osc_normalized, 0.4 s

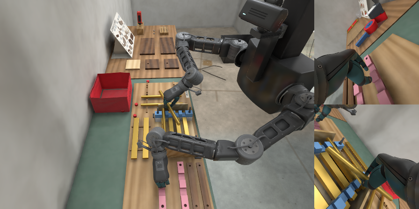R 511 -103 936, 12 -16 -98, 99 7 11, 6, tips 15 31 124, 16 60 125, 7 45 63, -11 42 56. L 668 261 850, -17 5 -99, -26 -97 0, 11, tips 15 -28 124, 15 -65 125, 6 -43 74, -10 -40 66. Base. Camera 780 605 1698, -19 -68 -70, -96 29 -1

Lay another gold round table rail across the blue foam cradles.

[0.050, 0.421, -0.028, -0.006, 0.004, -0.427, 1.00, 0.000, 0.000, 0.000, 0.000, 0.000, 0.000, 0.000, 0.000, 0.000, 0.000, 0.000, 0.000, 0.000, 0.000, 0.000, 0.000, 0.000, 0.000, 0.76, 0.000, 0.000, 0.000, 0.000, 0.000, 0.000, 0.000, 0.000, 0.000, 0.000, 0.000, 0.000, 0.000, 0.000, 0.000]
